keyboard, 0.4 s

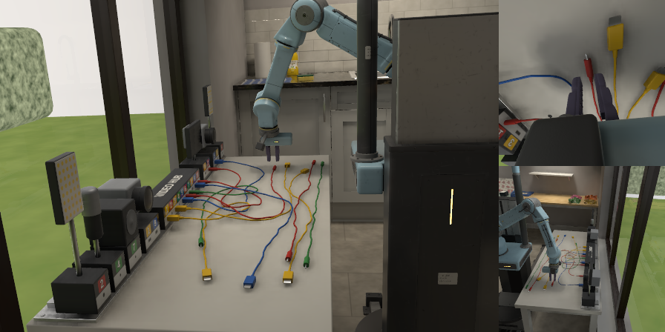R 49 422 1663, 2 98 21, 99 1 -15, 18. Base. Camera 469, -2 26 97, 100 6 0

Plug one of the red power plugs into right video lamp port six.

> d3 f27 w1
